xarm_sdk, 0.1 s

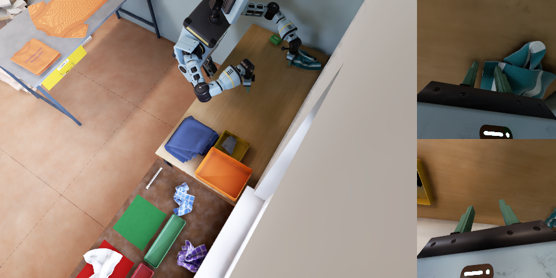R 482 -204 262, 14 6 -99, -40 92 0, 55. L 612 346 20, 10 5 -99, 7 100 6, 36. Base. Camera 821 -1176 1725, -23 32 -92, 85 53 -3
right.set_servo_cartesian([481.9, -204.1, 262.0, 179.9, 8.6, -156.4])
right.set_gripper_position(429)
left.set_servo_cartesian([611.9, 346.2, 19.9, 176.6, 5.5, 175.6])
left.set_gripper_position(278)
base.move(0.0, 0.0, 0.0)

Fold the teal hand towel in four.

right.set_servo_cartesian([481.9, -204.1, 261.9, 179.9, 8.6, -156.4])
left.set_servo_cartesian([612.8, 346.7, 17.9, 176.6, 5.6, 175.6])
base.move(0.1, -0.1, 0.0)
